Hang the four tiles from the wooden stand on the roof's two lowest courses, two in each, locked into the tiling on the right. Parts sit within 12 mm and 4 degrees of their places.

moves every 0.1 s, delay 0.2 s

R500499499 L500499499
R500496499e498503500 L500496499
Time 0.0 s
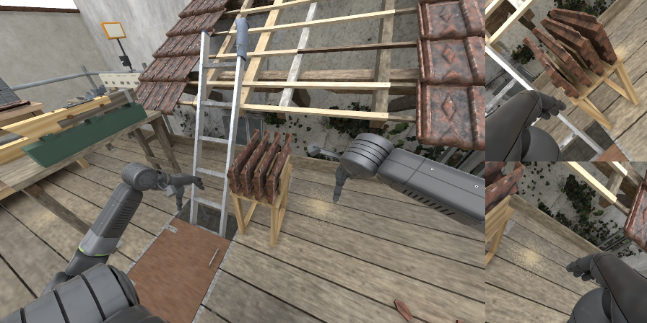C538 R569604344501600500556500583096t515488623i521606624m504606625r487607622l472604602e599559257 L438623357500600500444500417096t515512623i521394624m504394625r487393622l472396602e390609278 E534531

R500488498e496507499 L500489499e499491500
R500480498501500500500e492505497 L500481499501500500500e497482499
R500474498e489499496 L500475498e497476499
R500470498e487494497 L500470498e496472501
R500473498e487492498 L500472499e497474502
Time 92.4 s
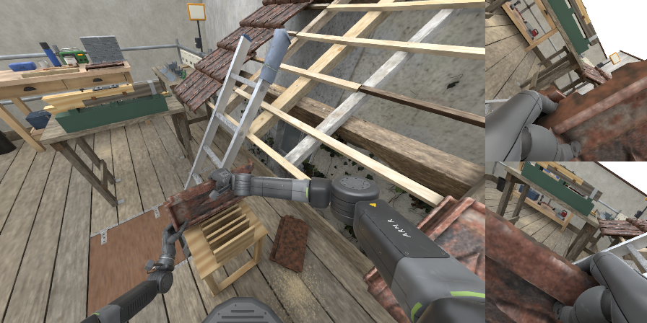C542 R469642369469593518446467577015t517538624i521570628m503567627r487570621l471571611e569585312 L435674345563488577577494436015t518465625i522432628m504437627r488436622l472434609e405627245 E500540

R507464491488501491500e489454512 L519474477491499486500
R507467491487502490500e487455509 L521476475489499483500
R508467493487503490500e485458507 L519475476489498482500
R506464496487503490500e482461505 L517471480490498482500
R504462499487504490500e480468503 L514467484492498481500r500498500l500498500
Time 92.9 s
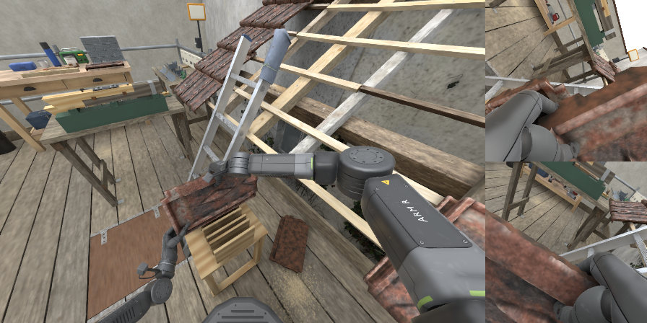C542 R473630365484599501443490582015t517538624i521570628m503567627r487570621l471571611e568566317 L442662334560486579573469439015t516465625i522433628m504437627r488436622l472434609e397622232 E500540

R502458502487506491500e479472501 L509463489493499480500i499505499r500497500l498498500
R502456503487508492500r500499501e478474500 L505461492493500480500t503474489i499506499l497499500
R502455505488510493500r500497501e477476499 L500459495494501480500t507474490m500510496r500501499l498502500
R503457505488512493500e475477498 L499459497495501480500t510474490r500505499l501506500
R504459505488514494500e475478497 L496459500495501480500r499508498l503508500
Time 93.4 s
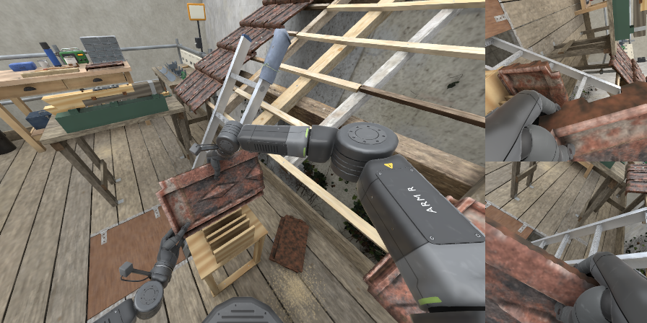C542 R474615362498598479450518585016t516539623i521570628m503569627r487571622l471574611e560553318 L447644328555479581558440445013t509463624i521435627m504435627r488431622l470429609e390615223 E500540

R504461504488515495500e475478496 L494460502494501479500
R504465504489517496500e477485496 L491465505494502480500
R504470503489518496500 L491470508495503482500i500504499r501504500l501505499
R506475503490519497500 L489475513495505484500i499505499r503505500l501506499
R506479502492520498500r500498498 L489478516495506484500i499506499r503507500l501508499
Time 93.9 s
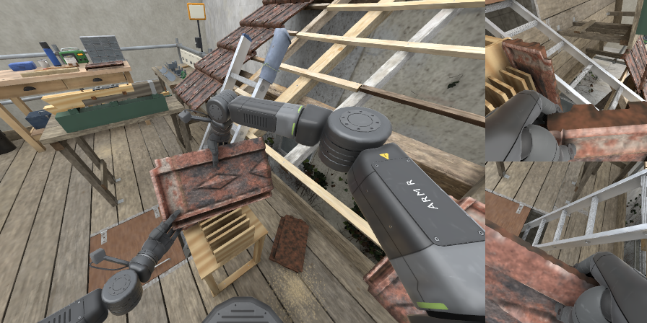C542 R476600362500591459471539587016t515539623i521571628m503570627r487571623l471575610e552545317 L442625328551471581533420450013t511464625i521436627m503435627r486433621l473429610e378601225 E500540

R507482502493521499500r501497498 L488480519496506486500r503508499l500511499
R506483501493522499500r501496498 L489482520496507487500r501510498
R507484501493522500500r501492497 L490483522495507488500r499511496l499512499
R506485501494522500500r501490497 L492484524495507488500
R507486501494522500500r501488497 L494485526495507489500
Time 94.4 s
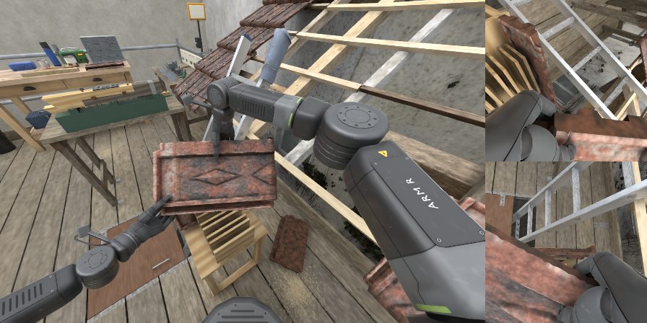C542 R478594362487585449499551586017t514539623i521571628m503570628r487573622l471576610e549542317 L436616336555465576509412453013t511465625i521437627m503436626r489434623l475430609e370587230 E500540

R507487500495522501500 L495486527495507489500r499501499l499503499
R507489500495523502500 L497487529495507490500l500505499
R507490499495523502500 L500489530495507491500r499502498l501506499
R508490499494523503500 L503489530495507492500r500505498l501509499
R508490499494523504500 L505490530494507492500r501507498l501510499
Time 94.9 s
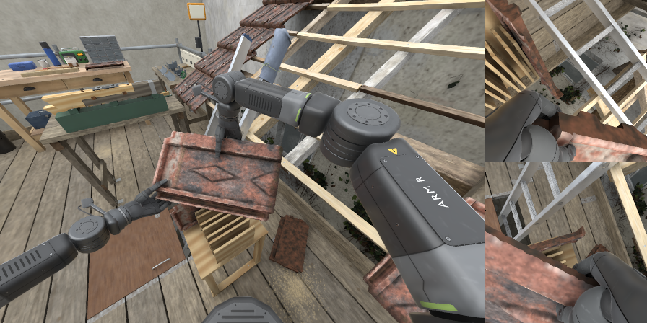C542 R481590362469581449525558577017t513539623i521571628m503570627r488572622l471576610e552541317 L432610349562462568489409459013t510465625i520437627m503436626r487433622l474430609e369585237 E500540

R509490500495523505500 L509491529494507493500r502508499l499511499e506506529
R509490500495523505500 L511491529494508494500e509509530
R510490500495523506500 L515491529495509494500
R510490499495523506500 L517491530495509494500i500506499r499502500l496502500
R511491500496522506500 L520492530495509494500r499503500l495502500
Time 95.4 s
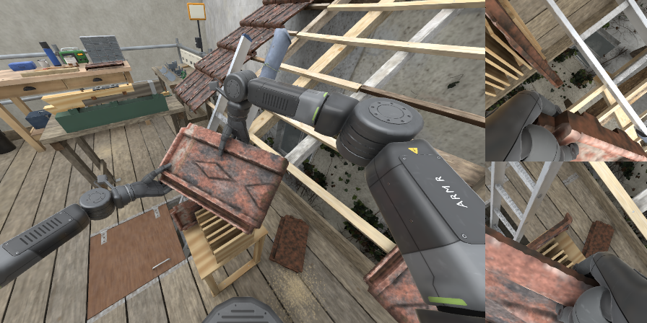C542 R484588362449575458545565561017t514539623i521571628m503571627r488572622l471576610e560541317 L434607364569460561475409468014t515465625i520437627m504436626r488434622l476431609e372589251 E500540

R510492499496522506500 L521492530495509494500t503473490i499507499r499504500
R510492500497522506500e516494496 L523493530495510495500i499508498r500506499l496505501
R510492499497522505500 L525493529495510495500m501511496r501507498l498507501
R509492500498521504500 L527493527495509495500t501473489i500509498r502509497
R508494499498519504500 L527495523494507495500
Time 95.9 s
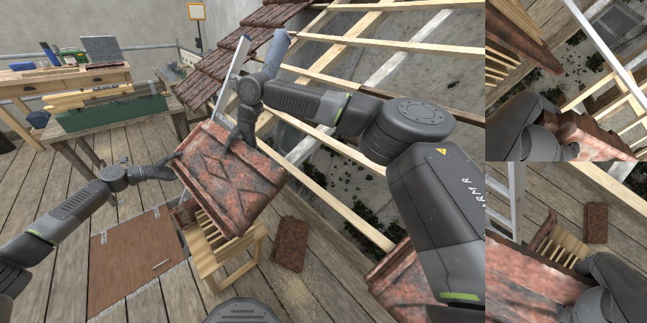C542 R489587362433570476558570542018t514539623i521571628m503571627r488572622l472575610e571540315 L441605378577459548466409478014t517465625i520436628m503435626r486433622l473430609e381595269 E500540

R505494500498513504500 L520494515495503495500
hold
R499494501499504503500 L508494500496498497500
hold
hold
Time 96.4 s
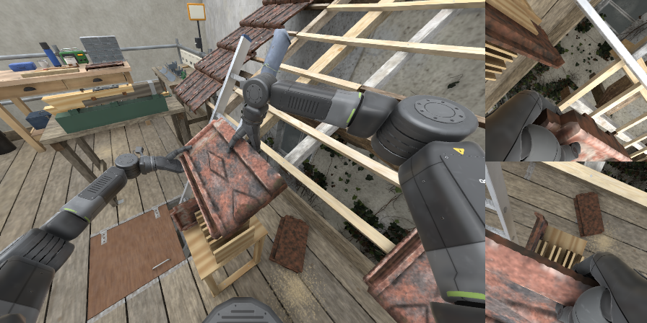C542 R491587362428568488563572530018t514539623i521572628m503571627r488572622l472575610e575539314 L447605386581458541461409484014t518465625i520437628m504436626r488435621l474432610e391596283 E500540

L508496499496498498500t499486495i500504499m500505498r499500500l499500500
Lt500501500i500501500m500501500r500501500l500499500
L507495499i500499500m500499500r500499500
Rr500496500 Lt500501500i500498500m500498500r501498500l499500500
Rr500494500 Lt499500500i500497500m500497500r500497500l499499500
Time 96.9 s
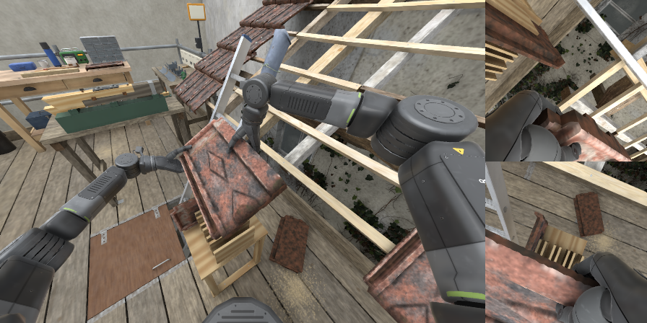C542 R491587361428568488563572530018t514539623i521572628m503571627r488572622l471575610e575539314 L448605386581458541461409484017t519468625i520436628m504435626r487434622l475429610e391596283 E500540

Rr500491499 Lt499501500i499497500m500497500r500497500l499498500
Rr500489498 Lt498507499i500492498m500493499r500492500l498496500
Rr501488497 Lt497508499i501494498r500494500l497495500
Rr501488497 Lt497506499i501497498m500498500r500497500l496496500
Lt498502499i501501499m500502500r500502500l496498500
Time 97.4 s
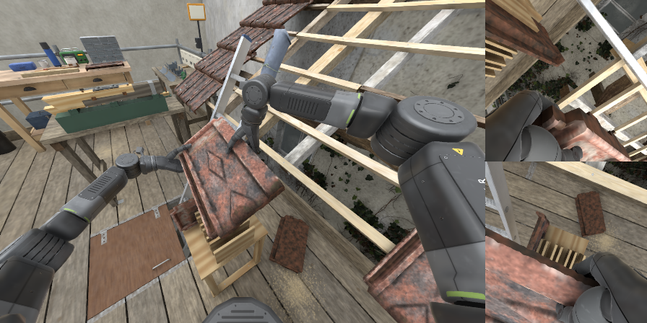C542 R490587362427568488562572530018t514539623i521572628m503571627r487572623l471575610e576539314 L448604386580458542460410485028t518473625i519430627m504429625r488427622l475424609e391596283 E500540

Lt499499500r500503500l496501500
Lr500504500
L506498495498497500500l498503500
L509498486497494499500i500501500l499503500
L512499478497492498500l499503500
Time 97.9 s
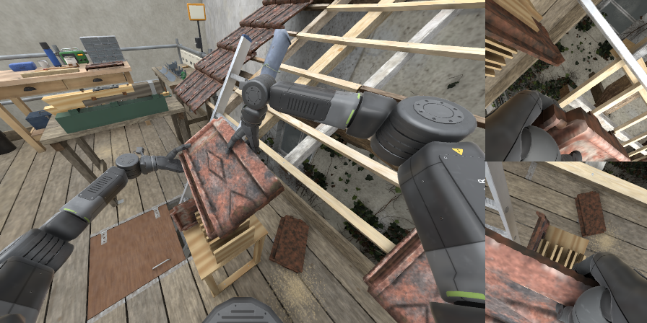C542 R490587362427568488562572530018t514539623i521572628m503571627r487572622l471575610e575539314 L448604386580458542460410485031t515476625i521430625m504430625r488429622l471421609e391596283 E500540

L513499474497491497500l499503500
L514499474497490497500
L514498475497490498500
L514498475497491498500l500502500
L513499475497491497500
